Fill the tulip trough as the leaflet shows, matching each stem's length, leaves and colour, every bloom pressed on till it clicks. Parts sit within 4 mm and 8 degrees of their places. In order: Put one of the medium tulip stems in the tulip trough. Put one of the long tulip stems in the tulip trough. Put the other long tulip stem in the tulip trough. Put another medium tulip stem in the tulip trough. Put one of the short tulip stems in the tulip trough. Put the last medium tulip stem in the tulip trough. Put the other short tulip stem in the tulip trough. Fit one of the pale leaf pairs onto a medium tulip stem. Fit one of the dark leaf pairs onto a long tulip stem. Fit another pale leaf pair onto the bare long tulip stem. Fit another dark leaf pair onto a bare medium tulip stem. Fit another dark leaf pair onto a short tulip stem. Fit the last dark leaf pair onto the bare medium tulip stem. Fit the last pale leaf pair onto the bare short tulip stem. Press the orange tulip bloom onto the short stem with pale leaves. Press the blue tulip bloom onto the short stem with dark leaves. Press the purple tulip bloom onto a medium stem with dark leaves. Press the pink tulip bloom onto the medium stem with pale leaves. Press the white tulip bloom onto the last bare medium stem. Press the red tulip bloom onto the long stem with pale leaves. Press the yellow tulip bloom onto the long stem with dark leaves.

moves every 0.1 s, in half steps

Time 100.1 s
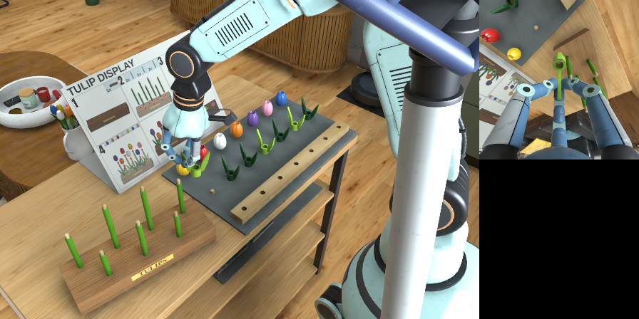C543 R465656419485599498464493407002t500490647i508506647m494504646e543548394

R490474467500466498500
R486474467500464498500
R486476469498464498500
R488478469498466498500
R490482469500468498500
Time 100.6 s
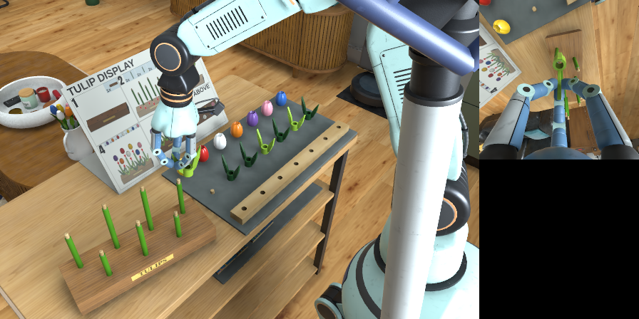C543 R462650410488599494497493400002t500490647i508506647m494504646e543547392

R490486471500470500500
R491494477500478500500
R493502484500486500500
R497508492i495494497m502499499
R500510496
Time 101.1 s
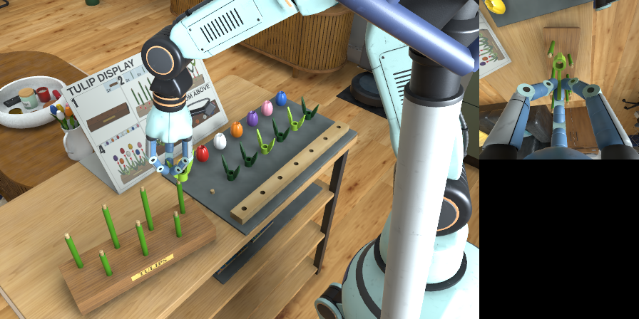C543 R460649405489599492511494401002t500490647i508506647m493504647e542547391

hold
R500502500
hold
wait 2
R489506511500498498500
R480514523
